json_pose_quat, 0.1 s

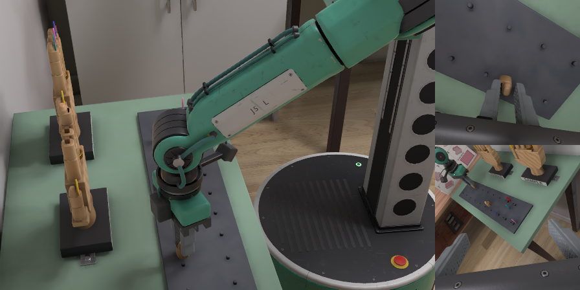R 457 8 261, 31 77 -55, 75 -56 -36, 110. L 507 609 34, 0 0 -100, -39 92 0, 20. Base. Camera 515 1314 787, -7 -78 -62, -100 9 0
{"right": {"position": [0.457, 0.008, 0.261], "rotation": [0.345, -0.821, -0.319, -0.324], "gripper": 0.110}, "left": {"position": [0.507, 0.609, 0.034], "rotation": [0.001, 0.200, -0.980, 0.001], "gripper": 0.020}, "base": [0.000, 0.000, 0.000]}

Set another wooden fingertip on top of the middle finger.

{"left": {"position": [0.507, 0.609, 0.033], "rotation": [0.001, 0.200, -0.980, -0.003], "gripper": 0.000}}
